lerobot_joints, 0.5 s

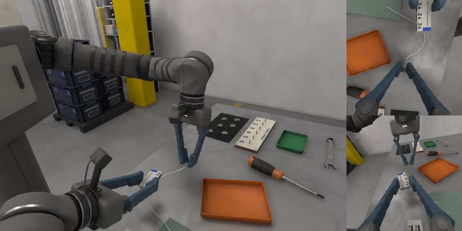R joints 28 55 -45 127 -114 41 -31, 462 -60 93, 35 84 -42, 92 -39 0, 29. L joints 71 25 -69 88 -140 119 -98, 546 68 63, -9 -15 -98, -89 46 1, 10. Camera 624 -430 458, -19 87 -44, 98 18 -8
{"right_j1.pos": 27.7, "right_j2.pos": 54.7, "right_j3.pos": -45.4, "right_j4.pos": 126.6, "right_j5.pos": -114.3, "right_j6.pos": 41.1, "right_j7.pos": -30.5, "right_grip.pos": 24, "left_j1.pos": 70.6, "left_j2.pos": 24.8, "left_j3.pos": -68.9, "left_j4.pos": 88.0, "left_j5.pos": -139.9, "left_j6.pos": 119.1, "left_j7.pos": -98.3, "left_grip.pos": 8}

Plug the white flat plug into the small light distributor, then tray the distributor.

{"right_j1.pos": 27.7, "right_j2.pos": 54.7, "right_j3.pos": -45.3, "right_j4.pos": 126.6, "right_j5.pos": -114.2, "right_j6.pos": 41.1, "right_j7.pos": -30.6, "right_grip.pos": 16, "left_j1.pos": 69.6, "left_j2.pos": 22.9, "left_j3.pos": -67.3, "left_j4.pos": 91.0, "left_j5.pos": -143.6, "left_j6.pos": 118.4, "left_j7.pos": -70.7, "left_grip.pos": 5}
